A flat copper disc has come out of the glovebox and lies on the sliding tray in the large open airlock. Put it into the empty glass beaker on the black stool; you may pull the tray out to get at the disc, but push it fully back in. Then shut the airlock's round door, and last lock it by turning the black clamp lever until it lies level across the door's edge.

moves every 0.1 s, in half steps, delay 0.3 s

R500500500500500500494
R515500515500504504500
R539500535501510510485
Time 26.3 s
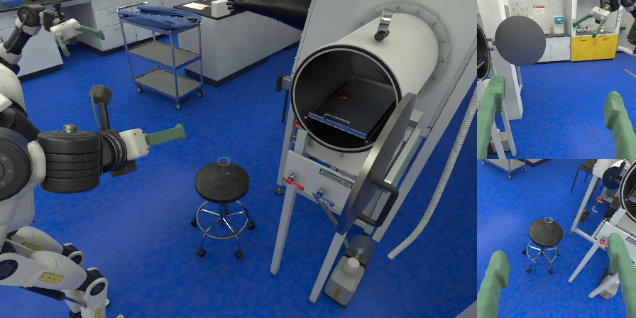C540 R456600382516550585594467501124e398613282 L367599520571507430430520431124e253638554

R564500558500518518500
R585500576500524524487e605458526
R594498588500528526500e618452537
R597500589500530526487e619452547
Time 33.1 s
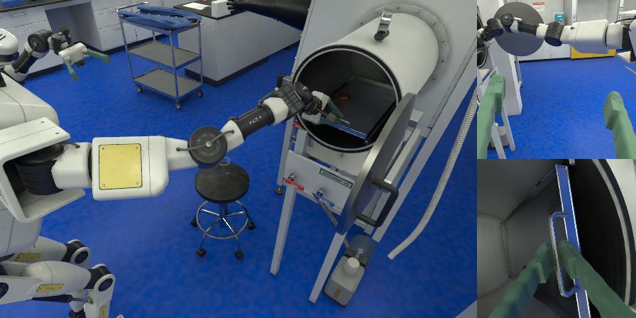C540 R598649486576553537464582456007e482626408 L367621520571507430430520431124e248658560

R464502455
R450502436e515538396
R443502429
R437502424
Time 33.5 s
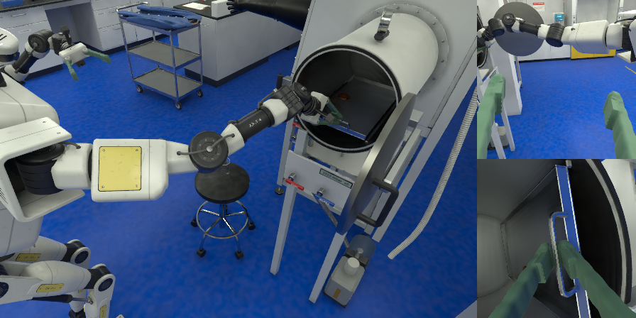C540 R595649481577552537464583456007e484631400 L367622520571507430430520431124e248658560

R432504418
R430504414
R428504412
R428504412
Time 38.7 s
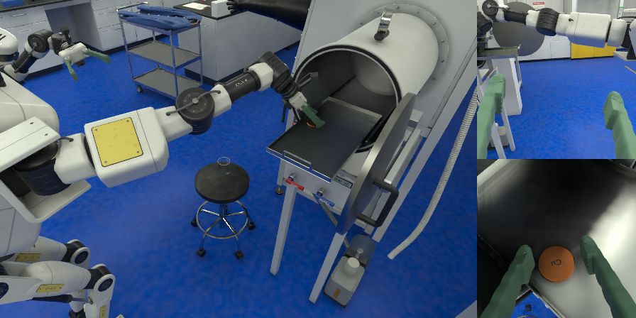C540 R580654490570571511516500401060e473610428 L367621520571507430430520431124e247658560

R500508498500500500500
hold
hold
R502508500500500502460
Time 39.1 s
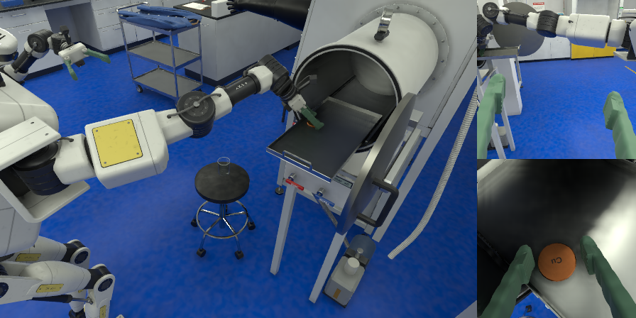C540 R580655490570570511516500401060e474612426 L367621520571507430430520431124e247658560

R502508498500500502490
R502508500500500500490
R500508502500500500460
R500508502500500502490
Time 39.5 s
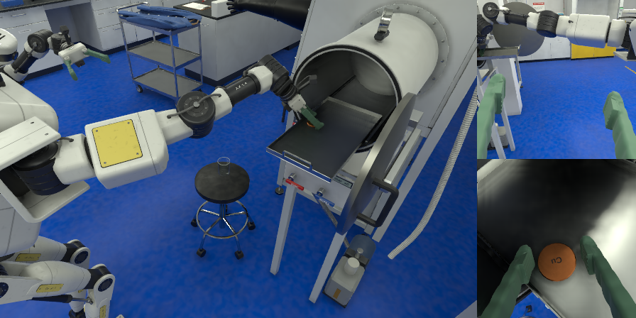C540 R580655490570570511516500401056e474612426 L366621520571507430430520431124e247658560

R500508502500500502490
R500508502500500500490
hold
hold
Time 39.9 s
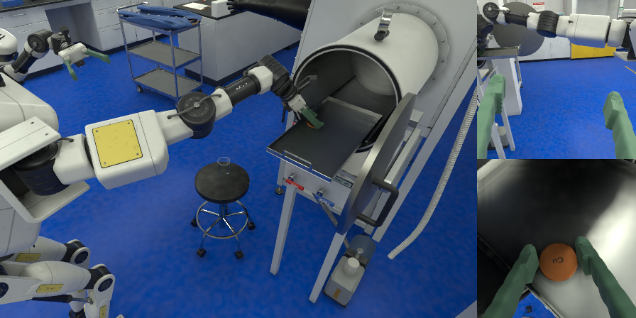C540 R580655490570570511516500401048e474612426 L366621520571507430430520431124e247658560

hold
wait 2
R498494502 L512506499495500507492
R494476501498498502500 L524514498487498513478
R480458502498486502500 L534518499482496518500
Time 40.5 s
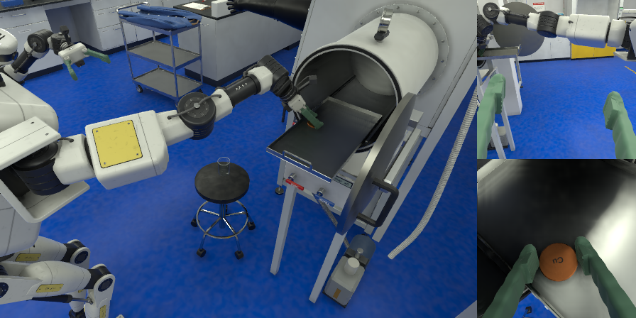C540 R580655490571570511516500401048e475612426 L367621519571507430430520431124e247658560

R462450500498474502500 L538522497480496520464
R451458494500466502500 L535520493480496520500
R443470493500462502500 L534518495482496520500
R437482496498458502500 L532518497482496520485
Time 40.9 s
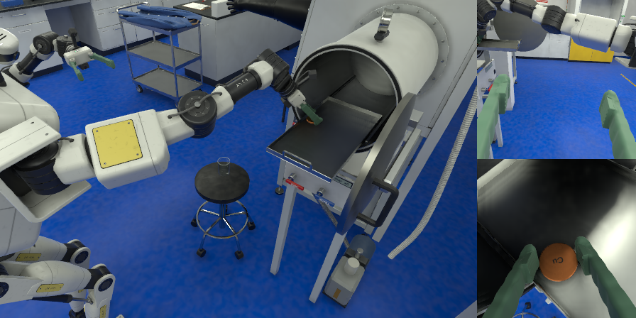C540 R576648490569571517525499403048e477610420 L373625519571507430430503429101e253660561

R424486501498452502500 L536520499480496520500
R408484504500448502500 L538522497480494522479
R396488508500446502500e513506418 L540524496478494524500
R387496512500444502500e508492415 L542524494476494524480
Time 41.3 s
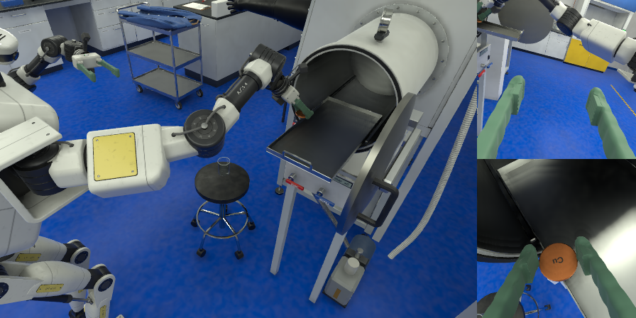C540 R560643490559571539557498418048e483614402 L382630518572507431434480428070e260663561

R381506517502444504500e503490421 L544524494476494524500
R381510519502446504500e500500436 L544524496476494524484e538510497
R381508521504448502500e502508454 L544524498478494524500
R381522521502448502500e501524466 L544532496476496526493
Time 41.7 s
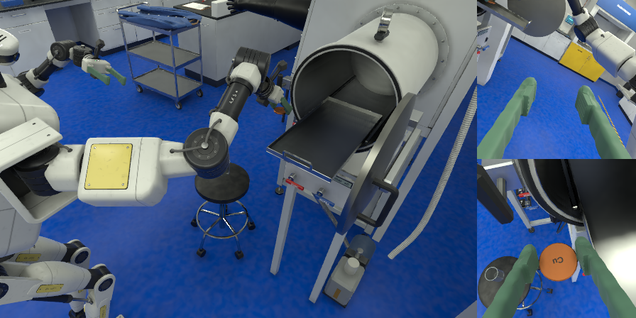C540 R536642492540570559584499445048e485615385 L391634517574509433442456431043e268666561

R384506523506448501500e499518470 L544520496476494524500
R383512521504450502500 L544524496476494524500
R381516519506450501500 L542528494476494524500
R381514521506450501500 L544524496476494524500
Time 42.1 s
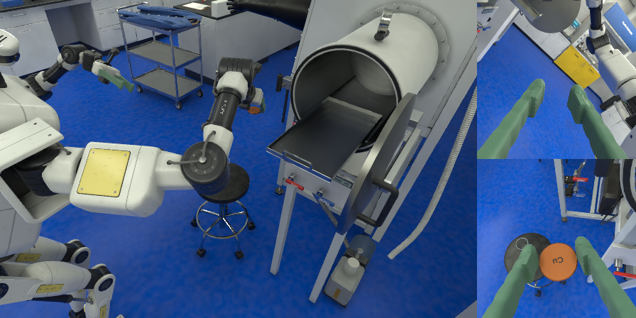C540 R511645497516568571598499479048e485618377 L400640516574510433455435439031e276668560

R383516519506450501500 L544524496478492524500
R383516519508450501500 L544524494478494524500
R383516517508452501500 L542524494476494524500
R381514515508452501500 L544526494476494526500
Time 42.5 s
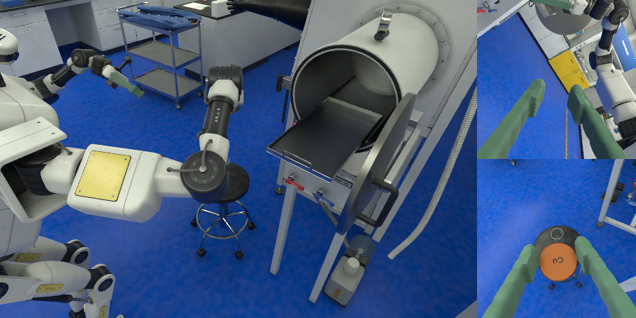C540 R486648501490566575599499514048e485622375 L410645515575512435470418451031e285670558

R381514515508452501500 L544526494476492526500
R383514515510452501500e503512530 L542524496476492524500
R383516513510452501500e501512534 L542524496478492524500
R384516511510452501500 L542524494478494524500
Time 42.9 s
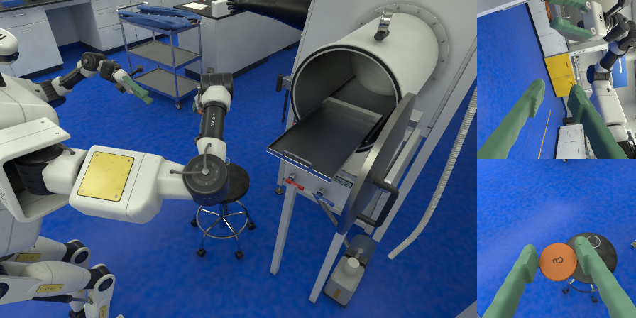C540 R461652504465561571588497547048e485626378 L419651514575514435489407466031e293671556

R400514509508460501500 L536520495480494520500
R422512507506468501500 L528518497484496518500
R454504504504480500500 L516508499
L506502499498498502500
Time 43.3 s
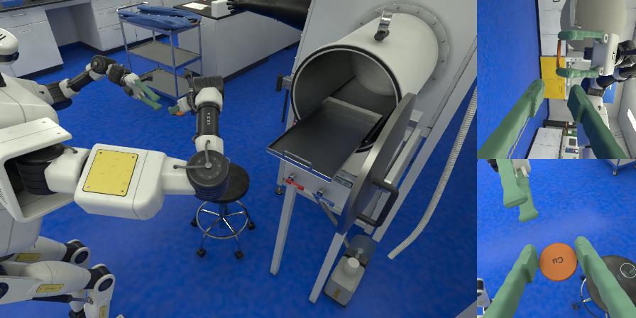C540 R439655506444557560570494571048e485629386 L427656513575516436505402481031e301672554

hold
hold
L505500493500500500497
L513504489500500500492
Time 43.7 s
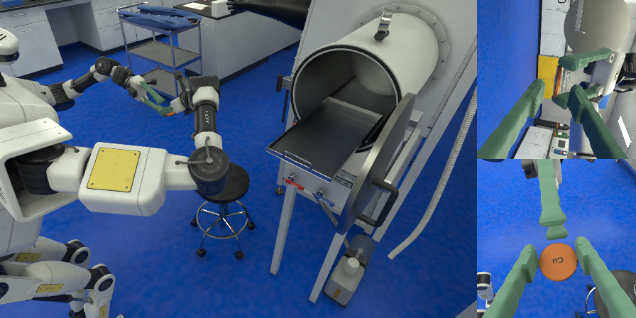C540 R435655506440557557565493575048e485630390 L428656513575517436508402484031e303672553

L520504482
L524504480500498500492
R500500500 L522504480
L517504484
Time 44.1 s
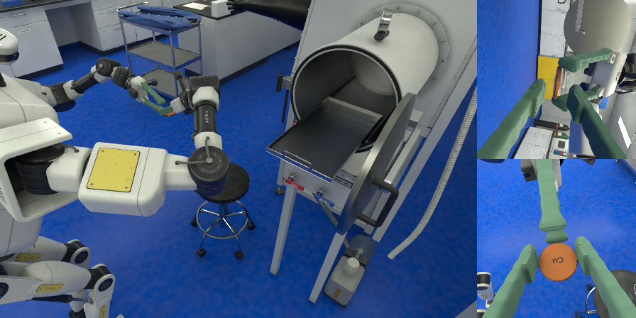C540 R435655506441557557565493575048e485630390 L431657511575517436508402484023e305673552

L509502493
hold
hold
L500500498502500500480
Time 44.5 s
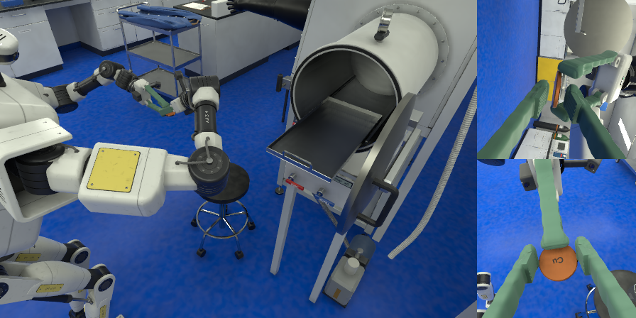C540 R435655506441557557565493575048e485630390 L435657507576517437508402484020e308673550

hold
hold
hold
hold
hold
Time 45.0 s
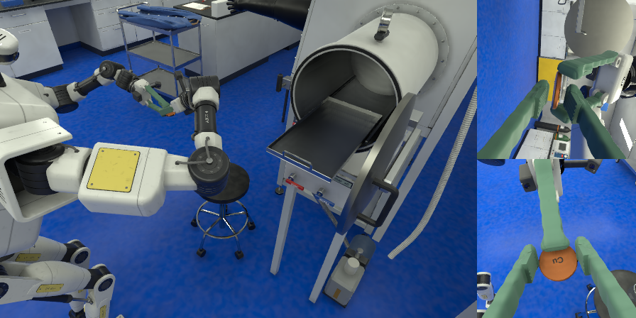C540 R435655506441557557566493575048e485630390 L435658507576517437508402483013e308673550

hold
hold
R500500500500500500518
hold
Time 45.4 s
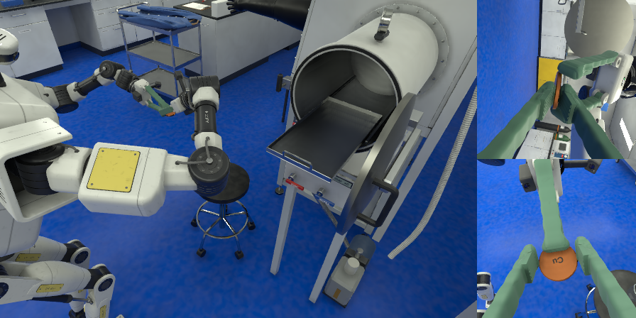C540 R435655506441557557566493575048e485630390 L435658507576517437508402483005e308673550

hold
hold
hold
hold
R500500500502500502500 L500498500509502491500
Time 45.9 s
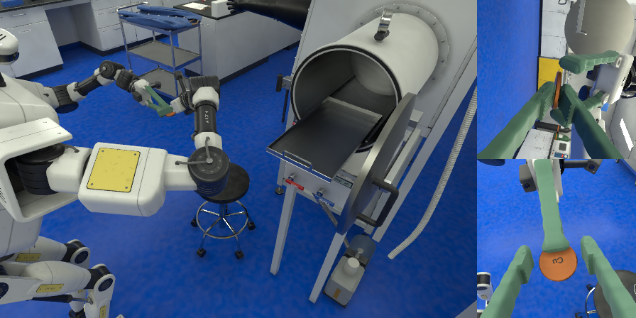C540 R435655506441557557566493575066e485630390 L435658507576517437508402483005e308673550

R502498498504500504500 L500498500528506477500
R504496496505500508500 L498500500547512462500
R504492496507498509500 L498500500563516446500
R504494496509498509500 L500500502573516439500
R504494496509500509500 L500498500575516437500
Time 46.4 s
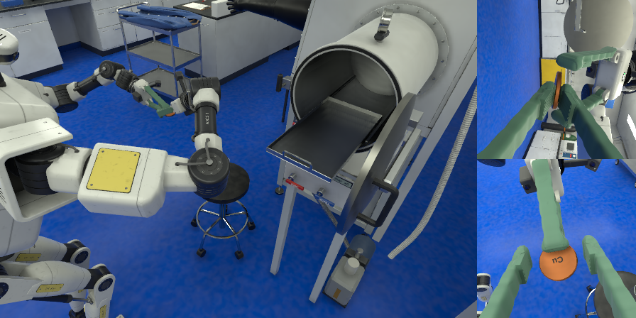C540 R436655506439554559566493575066e485632388 L435658507575518437492407464005e307671552

R503494494509500511500 L500498500576518435500
R505494493509498511500 L500500500576518435500
R506494495509498509500 L500500502569516441500
R504494498507500507500 L500500500556514453500
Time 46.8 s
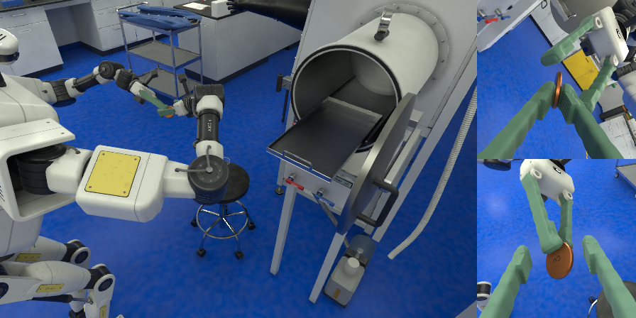C540 R436654505435545561566493575066e485635383 L435658507575518437450452428005e304666556

R502498498505500506460 L500498500537508468500
R500498500502500502460 L498500500517504484500
R500500500500500500460
R500500500500500500460 L500500500500500500500
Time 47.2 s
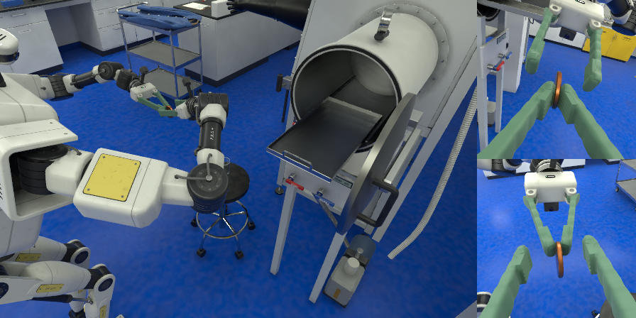C540 R437653504432538563566493575066e484638380 L435658507575518437435505424005e303662558

R500500500500500500460
R500500500500500500466
hold
hold
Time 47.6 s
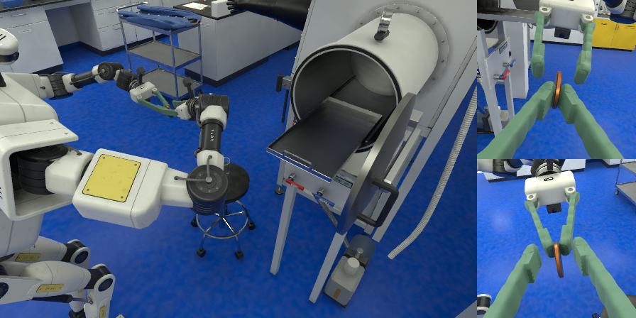C540 R437653504432538563566493575028e484638380 L435658507575517437435508424005e302662559

hold
hold
hold
hold
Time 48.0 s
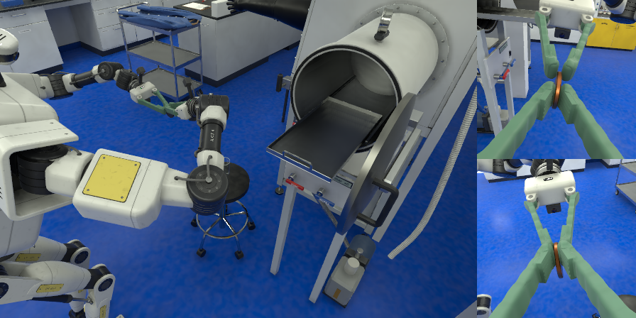C540 R437653504432538563566493575005e484638380 L435658507575517437435507424005e302662559

L500500500500500500522
hold
hold
L500500500
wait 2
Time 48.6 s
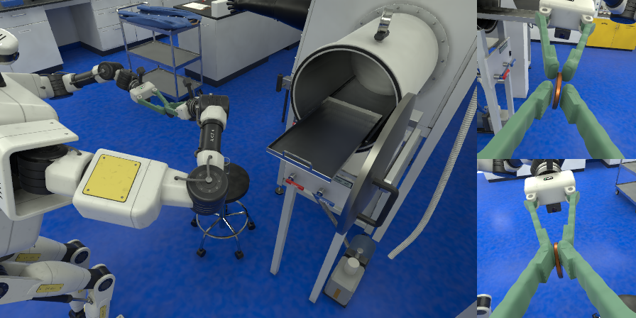C540 R437653504432538563566493575005e484638380 L435658507575517437435507424028e302662559

R507498493 L493498507
R521496484 L481496516
R538498498494508501500 L464500525500498502504
R555504535484524499500 L451510533502496504500
R565510574478538498500 L445530533505494508513e443510509
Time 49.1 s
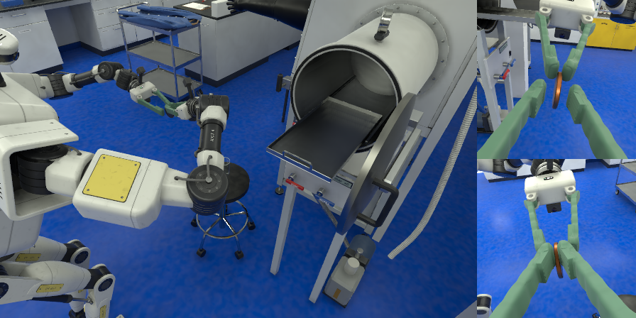C540 R439653503432538563566493575005e484637379 L434657508576517437435507424028e301662559

R565514598474546496500 L444554527505490514500
R564516609472550497500 L446570519506488518509
R564514611472554497500 L447574515506486518500
R564514609472556497500 L447574513508486517510
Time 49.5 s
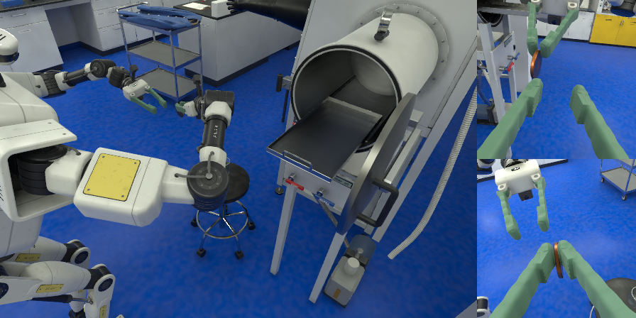C540 R451654513445547569579501562005e485634388 L423661514577522440438506422041e289664561

R562514609471556495500e473448617 L447574513508486517500
R560514607473556494500 L447572515508486517500
R558514601475556494500 L447570515506486518500
R553516592479554492500 L449568513506486518500
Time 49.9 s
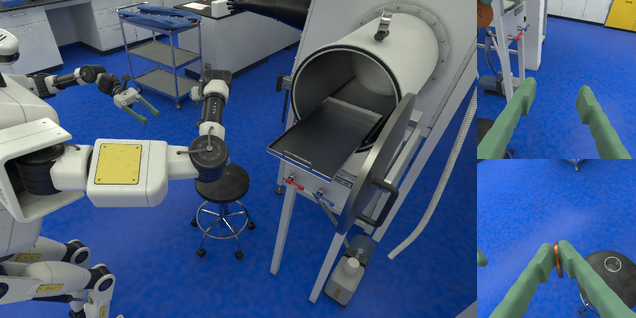C540 R466658539477564573597510522005e481626412 L411679518579537451447503415059e276666561

R548512580483552492500 L455562512505486516500
R540510569485548491500e423448602 L457558510507488515500
R536508559489544491500e418452596 L455560510507488515500
R531504551491538491500e412472590 L451564513508486517500
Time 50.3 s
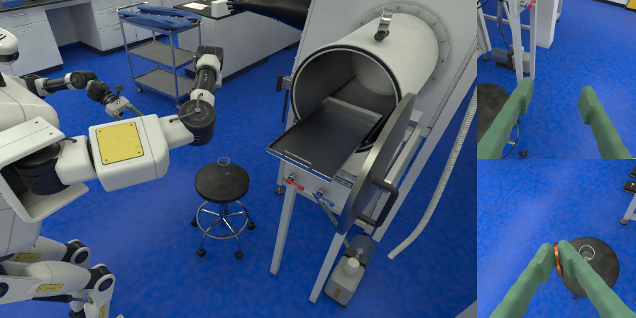C540 R476661556502575566599508488005e469616437 L401692521579547460455500411059e265667560

R519506532493526495500e433490560 L453562510505486516500
L461550510505490512500
R504498502 L476532504503494508500
L492512501
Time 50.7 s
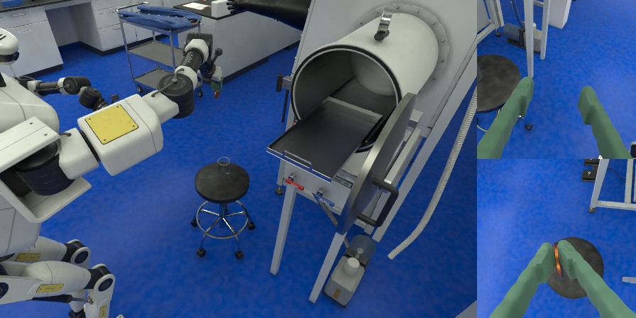C540 R483663569524580555591501458005e452609455 L390707524576558472465500406059e258668558

hold
L500500502500500502500
L500500500
hold
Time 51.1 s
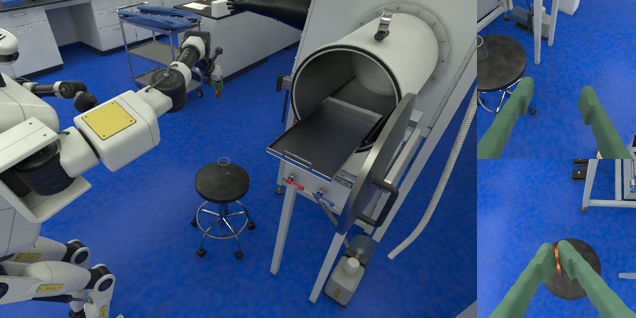C540 R483663569525580555590501457005e451609456 L387711524575561475468500405059e255668557

hold
hold
R498500500
R498506500 L500506500
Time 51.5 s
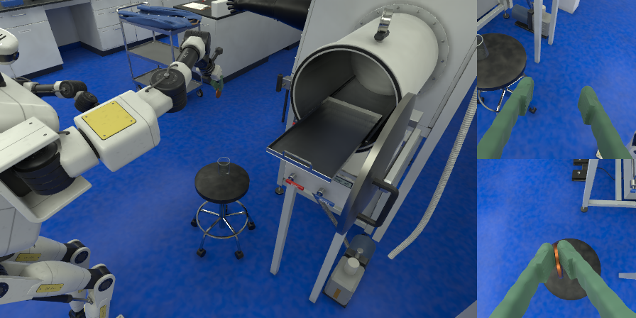C540 R483663569525580555590501457005e451609456 L387711524574562475468500405059e256668557

R500514500e504514500 L500514500e500518498
R500522500e508522499 L500520498e500528500
R500528500e510530499 L498526498e500536500
R500528502e510532499 L500530502e500538500
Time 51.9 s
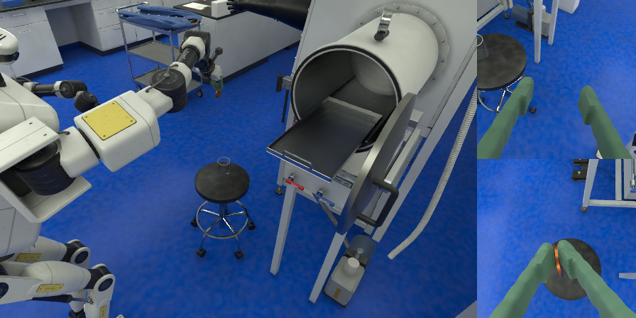C540 R483664569525580555590501457005e451610456 L387712524575562475468500405059e256670557

R500536500e510538501 L500538500e502544500
R500542500e512544499 L500542500e502548500
R500548500e514548499 L500546500e500552498
R500550500e514548499 L500550500e500554496
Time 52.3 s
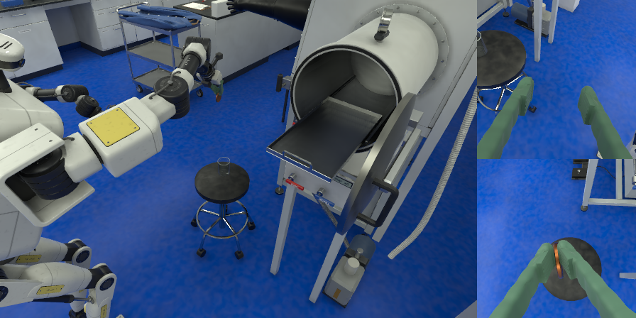C540 R483671569525580554590501457005e454617455 L387718524574562475468500405059e256678557

R500544500500500500500e512546499 L500548500e500550498
R500542500e510544501 L500544500e500548500
R498540500e510542501 L500538500e502546502
R500544498e510546499 L500542500e502548500
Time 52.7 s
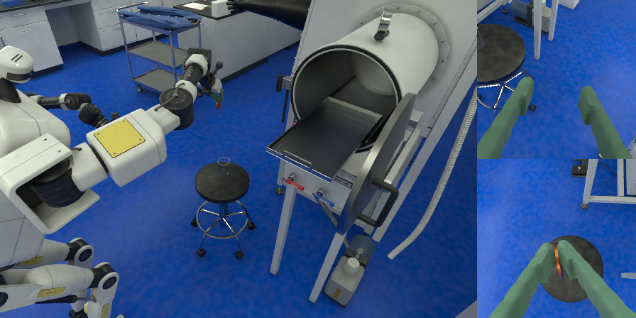C540 R484683569525580554590501457005e457628455 L387730524574562474468500405059e256689557

R500542498e510546499 L500544500e500546500
R500542500e510544499 L500546500e500546500
R500542502e510544501 L500544500e500546500
R500540502e510542501 L500540500e502546500
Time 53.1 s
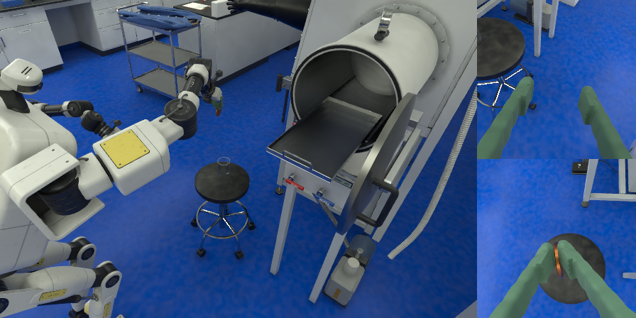C540 R483692569525580554590501457005e459638455 L387739524574562475468500405059e256699557

R500538500e510542501 L500538500e502544502
R500542500e510544501 L500542500e502546502
R500548500e512548501 L500546500e500548500
R500546500e512546501 L500544500498500500500e500548500
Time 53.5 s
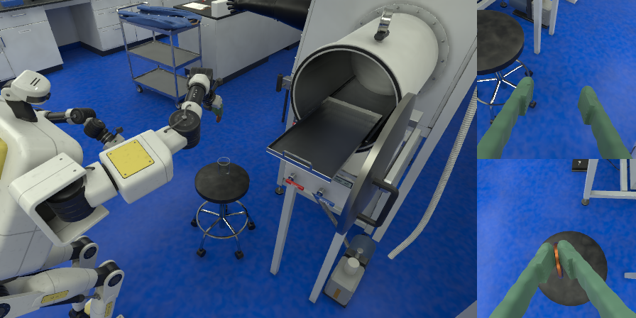C540 R483701569525580554590501457005e461647455 L387748524575562475468500405059e256709557

R500540500e512544501 L500542500e502546502
R500538500e510544501 L500540500e502546504
R500544500e512546503 L500544500e502548504
R500548500e512550503 L500548500e502550502
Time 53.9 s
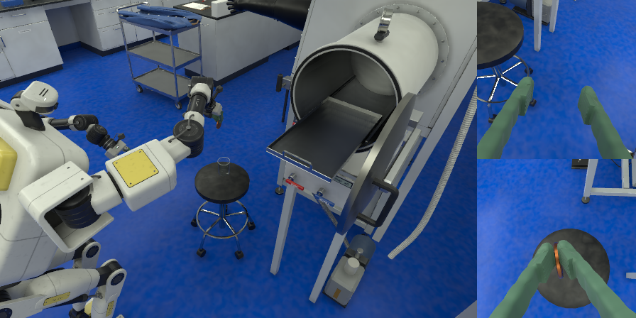C540 R483709569525580554590501457005e463657455 L387756524574562474468499405059e256719557

R500546500e512550503 L500546500e502550502
R500540500e512546503 L500540500e502546504
R500538500e512544503 L500540500e503546506
R500542500e512546503 L500542502e503548506
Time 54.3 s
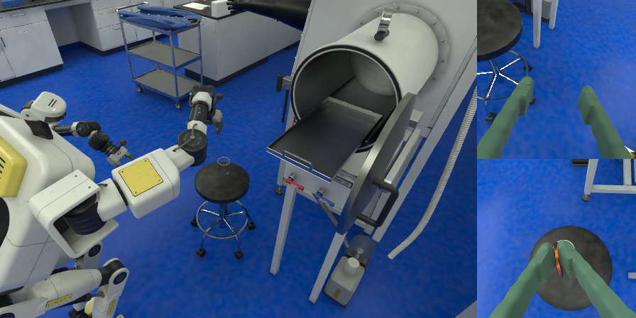C540 R483719569525580554590500457005e466667456 L387766524574562474468499405059e257730558

R500544500e512548503 L500544502e505550506
R500544500e513550505 L500544500e505550506
R500544500e513550505 L500544500e505550506
R500540500e513546505 L500540500e505550508
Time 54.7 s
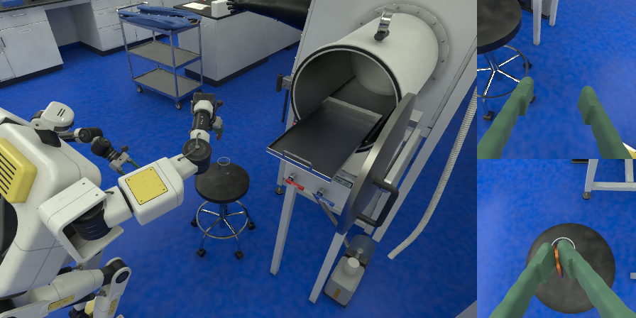C540 R483728569525580554590500457005e469677456 L387775524574562474468499405059e257740559

R500542500e514548505 L500544500e505552508
R500542500e514550505 L500544500e505552508
R500544500e514552505 L500544500e505552506
R500540500e513548505 L500540500e505550508
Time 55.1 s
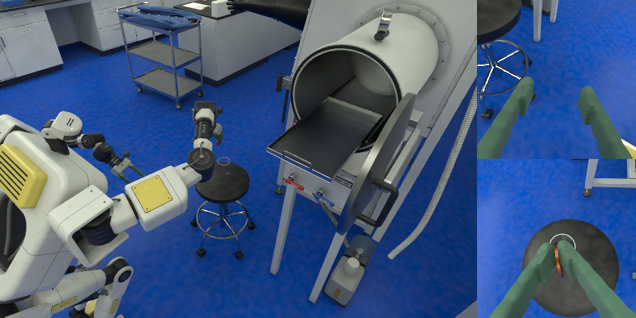C540 R484738569525580554590501457005e472688457 L387785524574562474468499405059e258751560

R500538500e513548507 L500542500e507550507
R500540500e513550507 L500542500e507552507
R500542500e513550505 L502542500e507552505
R500540500e513546505 L502540500e505548506
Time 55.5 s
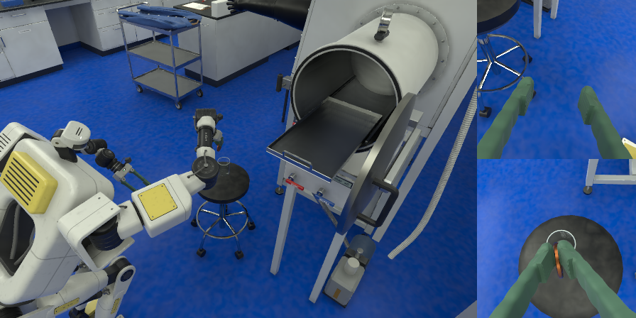C540 R484747569525580554590501457005e475699458 L387794524574562474468499405059e259762562

R500536500e513544505 L500538500502500500500e505546506
R500536498e513544505 L498538500e505546506
R500532498e511542505 L500534500e505546506
R498526500e509536505 L500528500e507542507
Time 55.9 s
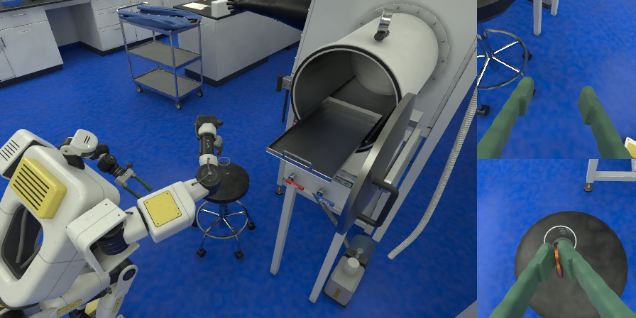C540 R483755569525580554590501457005e478709459 L387802524574562474468499405059e259773563

R498520500500500500500e507528505 L500522500e507534507
R498516500e504520504 L500516498e502524502
R500508500e502512502 L500510500e500514498
hold
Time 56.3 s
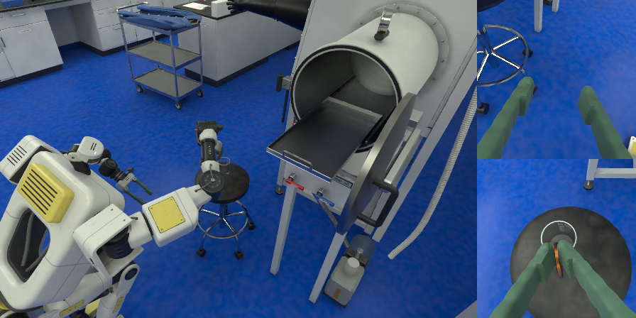C540 R483762569525580555590501457005e480717460 L387809524575562475468500405059e261781564

L500502500
hold
hold
R507508513496500502500e489484513
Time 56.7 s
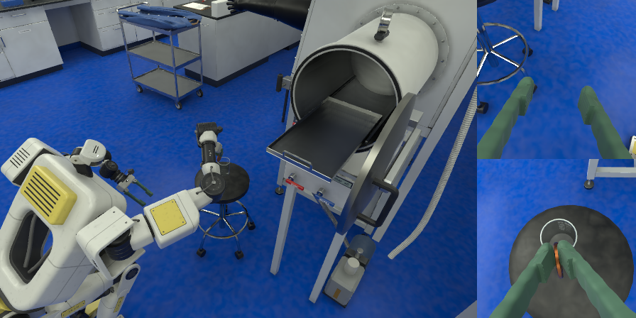C540 R483763569525580555590501457005e480718460 L387810524575562475468500405059e261783564

R515516531490500505500e469466535
R516516539488500505500e458462544
R515516535488500503500e450466549
R517516533488500503500e441470554
R515516533490500503500e436472550
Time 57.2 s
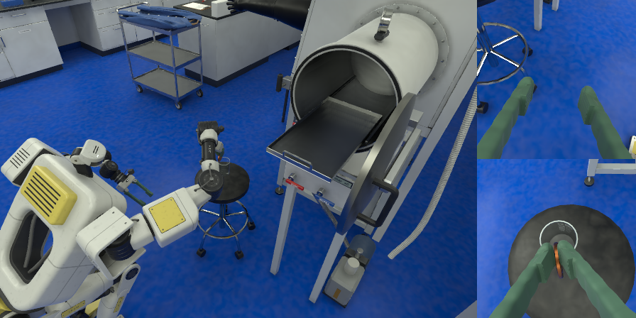C540 R485765573523583550590501457005e475713466 L387810524574562475468500405059e261783564

R512522525492502503500e440486546
R510530517e459502536
R505538508496500500500e478514518
R502542504
